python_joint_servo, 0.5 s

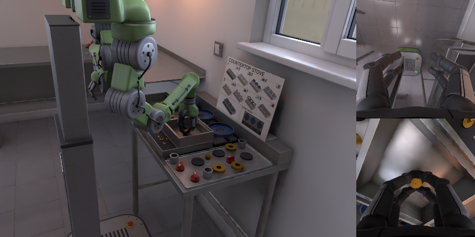R joints -31 -17 53 75 123 144 24, 405 -2 67, 1 0 -100, -64 76 -1, 0, tips 19 -5 147, 18 7 147, -18 6 146, -18 -5 147. L joints 88 -61 86 85 124 143 -141, 90 454 121, 0 0 -100, 100 6 0, 60, tips 18 38 147, 18 -38 146, -18 -38 146, -18 38 146. Torso joints 751. Base. Camera -204 -1093 728, 41 80 -43, 90 -43 5
right.servo_j([-0.547, -0.299, 0.933, 1.305, 2.144, 2.506, 0.425])
right.gripper.move(0.000)
right.move_thumb(0.019, -0.005, 0.147)
right.move_index(0.018, 0.007, 0.147)
right.move_middle(-0.018, 0.006, 0.146)
right.move_ring(-0.018, -0.005, 0.147)
left.servo_j([1.535, -1.064, 1.507, 1.485, 2.159, 2.499, -2.460])
left.gripper.move(0.060)
left.move_thumb(0.018, 0.038, 0.147)
left.move_index(0.018, -0.038, 0.146)
left.move_middle(-0.018, -0.038, 0.146)
left.move_ring(-0.018, 0.038, 0.146)
torso.move(0.751)
base.move(0.000, 0.000, 0.000)

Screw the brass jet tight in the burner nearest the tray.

right.servo_j([-0.545, -0.178, 0.708, 1.470, 2.017, 2.666, 1.454])
right.move_thumb(0.018, 0.005, 0.142)
right.move_index(0.018, -0.007, 0.140)
right.move_middle(-0.018, -0.006, 0.141)
right.move_ring(-0.018, 0.008, 0.140)
left.move_index(0.018, -0.039, 0.147)
left.move_middle(-0.018, -0.039, 0.147)
left.move_ring(-0.018, 0.039, 0.147)
